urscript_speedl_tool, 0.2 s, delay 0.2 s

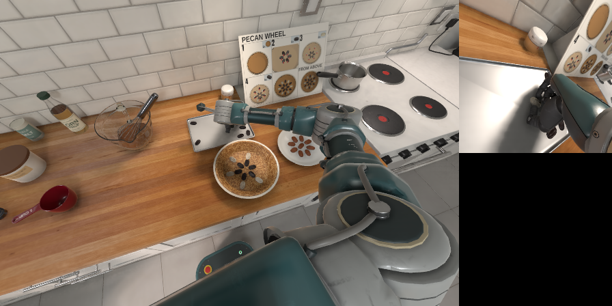R 7 616 519, 0 100 0, 35 0 94, 11, tips 18 29 106, 18 66 107, 6 44 74, -10 41 66, -21 39 60. Base. Head -24 58. Camera 615, 0 85 52, 100 0 0

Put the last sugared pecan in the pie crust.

speedl(in_tool([0.000, 0.000, 0.000, 0.00, 0.00, 0.00]), a=5)
rq_move(230)
set_thumb([0.000, 0.011, 0.004])
set_index([0.000, -0.008, -0.001])
set_middle([0.000, 0.000, 0.000])
set_ring([0.000, 0.000, 0.000])
set_little([0.000, 0.000, 0.000])
set_base([0.000, 0.000, 0.00])
set_head([0.00, 0.00])
